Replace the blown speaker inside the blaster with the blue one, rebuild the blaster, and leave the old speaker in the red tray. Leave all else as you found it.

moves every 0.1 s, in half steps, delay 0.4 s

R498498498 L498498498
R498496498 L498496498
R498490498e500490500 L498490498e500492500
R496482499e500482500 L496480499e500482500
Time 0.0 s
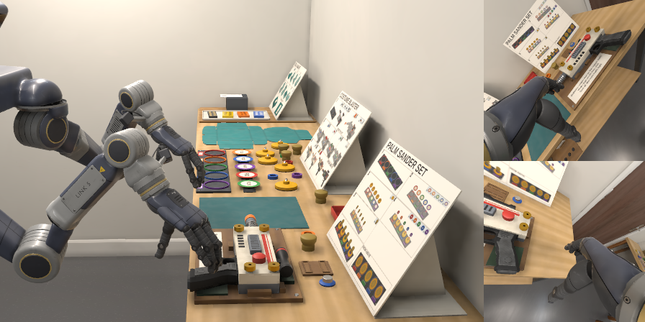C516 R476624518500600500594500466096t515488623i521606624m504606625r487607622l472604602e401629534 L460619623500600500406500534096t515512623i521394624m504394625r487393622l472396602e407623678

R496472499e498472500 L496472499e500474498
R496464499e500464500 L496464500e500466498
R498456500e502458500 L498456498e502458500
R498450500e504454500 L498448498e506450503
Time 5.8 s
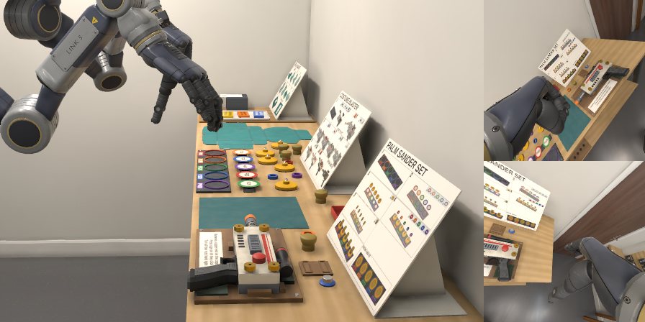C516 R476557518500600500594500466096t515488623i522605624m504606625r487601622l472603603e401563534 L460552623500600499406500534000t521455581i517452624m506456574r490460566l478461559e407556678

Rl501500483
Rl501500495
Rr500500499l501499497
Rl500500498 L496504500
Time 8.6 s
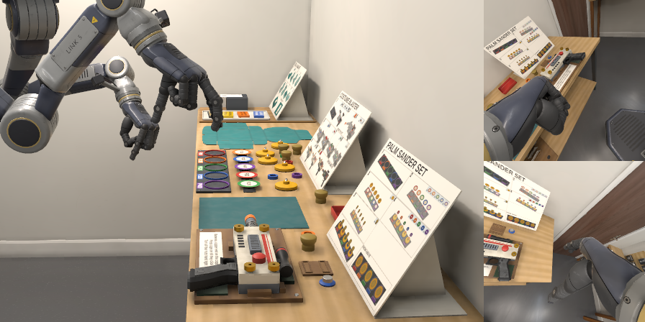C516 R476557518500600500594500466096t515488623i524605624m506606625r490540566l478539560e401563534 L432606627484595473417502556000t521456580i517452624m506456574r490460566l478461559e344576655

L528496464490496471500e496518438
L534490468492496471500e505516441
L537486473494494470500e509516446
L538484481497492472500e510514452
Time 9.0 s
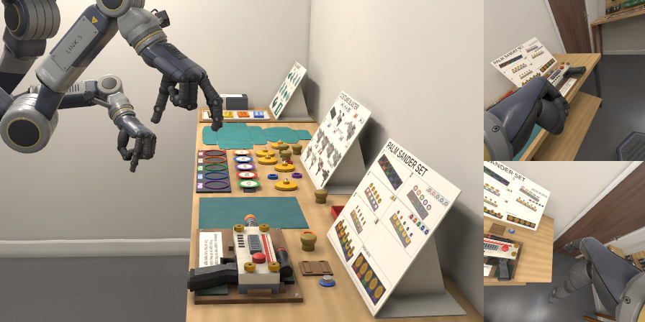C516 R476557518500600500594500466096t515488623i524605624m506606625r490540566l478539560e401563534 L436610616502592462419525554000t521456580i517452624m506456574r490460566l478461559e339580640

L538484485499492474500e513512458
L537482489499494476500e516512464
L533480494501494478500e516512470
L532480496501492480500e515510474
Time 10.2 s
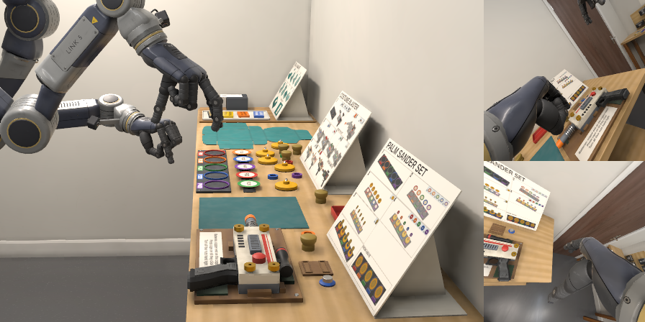C516 R476557518500600500594500466096t515488623i524605624m506606625r490540566l478539560e401563534 L459600608551577463436563544000t521456580i517452624m506456574r490460566l478461559e346586618

L496498500500500498500
hold
hold
R497502490
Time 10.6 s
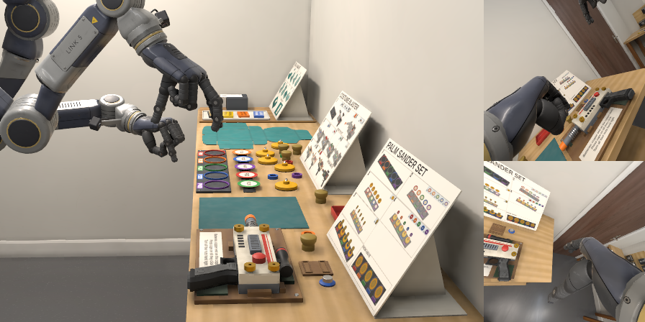C516 R476557518500600500594500466096t515488623i524605624m506606625r490540566l478539560e401563534 L461600608552577463437564544000t521456580i517452624m506456574r490460566l478461559e347586618

R493510475498502500500
R489520457496502500500e493518473 L498498498
R485528441496502500500e487524461
R480536424494504501500e482528456
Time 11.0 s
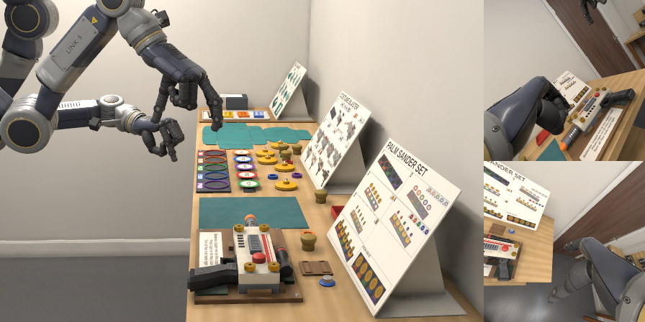C516 R476558517500600500594500466096t515488623i524605624m506606625r490540566l478539560e401563534 L460600608553576463437564544000t521456580i517452624m506456574r490460566l478461559e346586618

R473542411492506501500e474532451
R462550402492506503500e465538446
R451554395492506503500e457540443
R438560391495506505500e447542444
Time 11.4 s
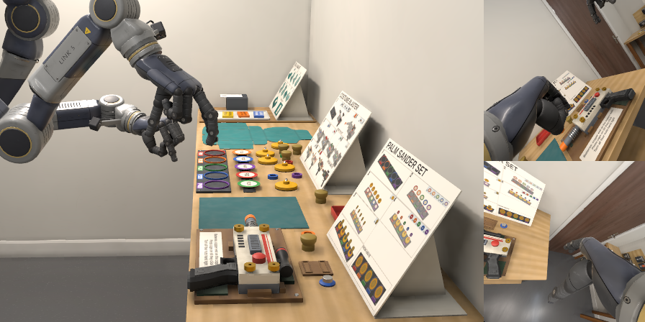C516 R474564505499600496593500464096t515488623i524605624m506606625r490540566l478539560e398568527 L461599608553576463437564544000t521456580i517452624m506456574r490460566l478461559e346587618

R426564392495506505500e437542447
R415568398495506505500e426544455
R405568405497506504500e421542464
R397568416499506504500e416536476
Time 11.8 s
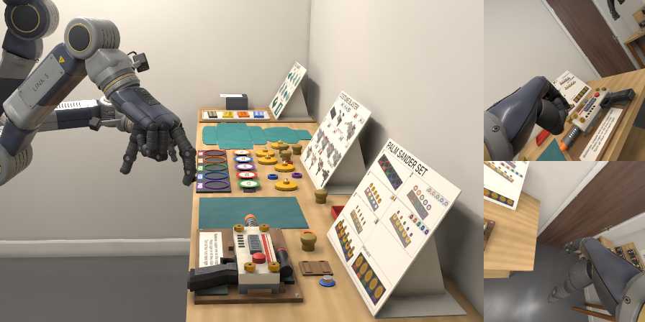C516 R464576482496600491591500460096t515488623i524605624m506606625r490540566l478539560e388577515 L460599608553576463437564544000t521456580i517452624m506456574r490460566l478461559e346586618

R393566431500506504500e414532489
R390562445502506504500e416528502
R392558459502506502500e419524516
R398552474504506500500e425520528
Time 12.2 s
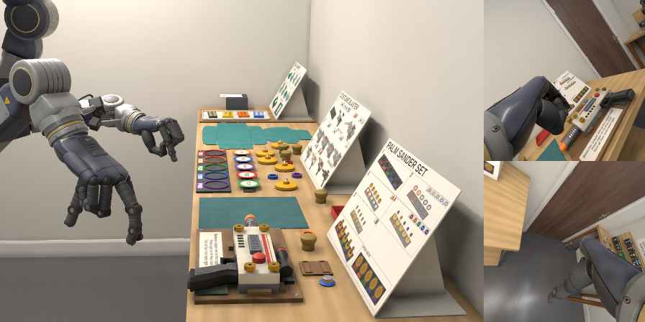C516 R440593459491599489589503455096t515488623i524605624m506606625r490540566l478539560e371586507 L460599608553577463437564544000t521456580i517452624m506456574r490460566l478461559e346587618

R406546488506506497500e434516534
R413538497506506497500e445510541
R424532503505508495500e455506546
R435526510505508493500e464502547
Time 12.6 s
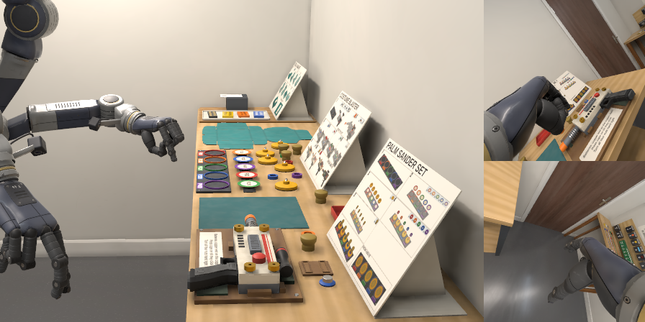C516 R420604452490599492587504452096t515488623i524605624m506606625r490540566l478539560e353592510 L460599608553576463437564544000t521456580i517452624m506456574r490460566l478461559e346586618

R445520515505506493500
R458514515505506493500
R466508514503506494500
R473506511501504496500
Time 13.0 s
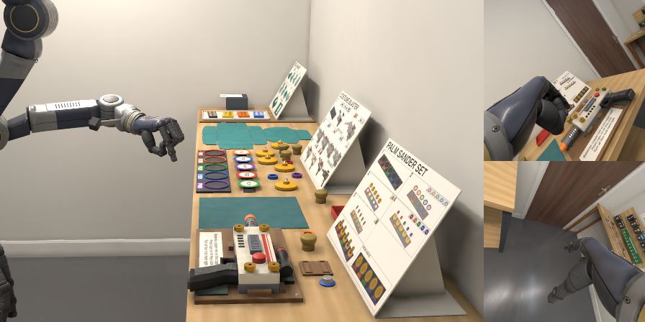C516 R403612452494600496585503447096t515488623i524605624m506606625r490540566l478539560e342593521 L460599608553576463437564544000t521456580i517452624m506456574r490460566l478461559e346587618

R483504508501504496500
R489502505
hold
hold
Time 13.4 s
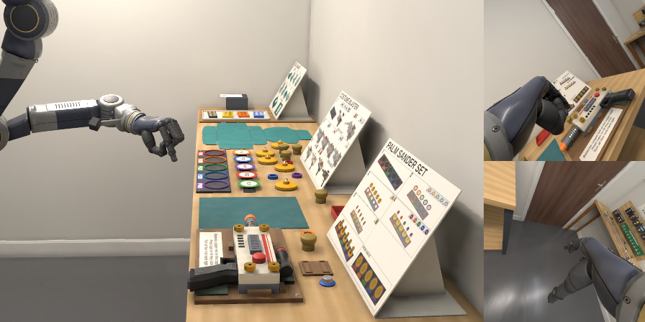C516 R396614455499600499583500444096t515488623i524605624m506606625r490540566l478539560e338593529 L460599608553576463437564544000t521456580i517452624m506456574r490460566l478461559e347587618

R498500500
hold
B501501501
B505504508
B511508520
B518514534
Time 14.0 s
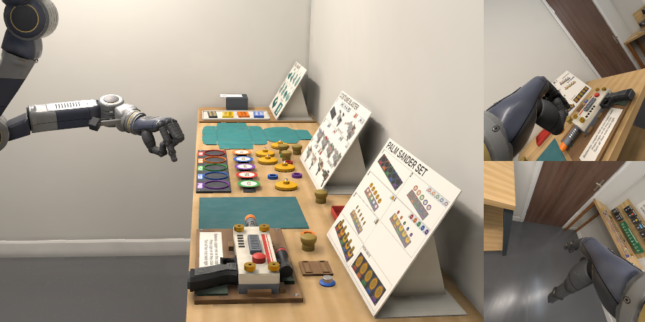C516 R395614456500600500582500443096t515488623i524605624m506606625r490540566l478539560e338593530 L460599608553576463437564544000t521456580i517452624m506456574r490460566l478461559e347587618

B524520545
B529524554
B533528563
B537531569
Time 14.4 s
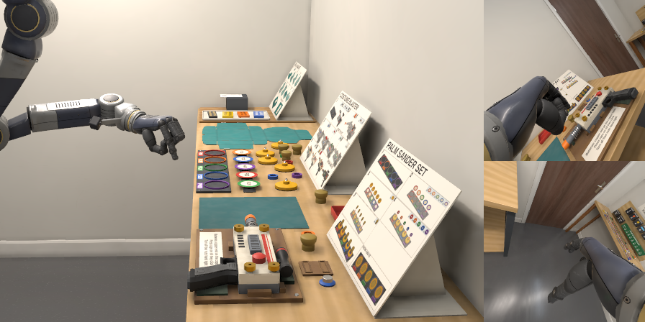C516 R403614459500600500584499446096t515488623i524605624m506606625r490540566l478539560e346593532 L462599614555576466436565541000t521456580i517452624m506456574r490460566l478461559e349587620

B539533573
B539534575
B538534575
B537532572
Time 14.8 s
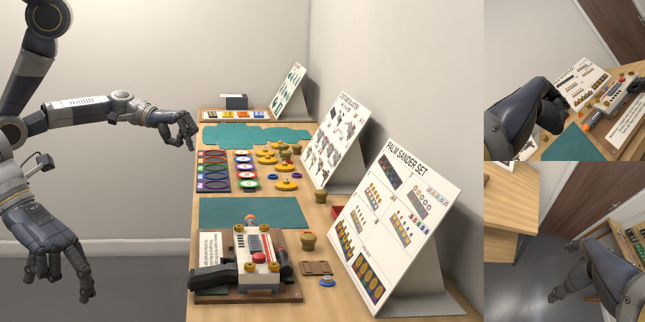C516 R445615482500600500594500465096t515488623i524605624m506606625r490540566l478539560e371593541 L472599646560577477428564527000t521456580i517452624m506456574r490460566l478461559e359587628

B535530567
B532526560
B527522550
B521517540
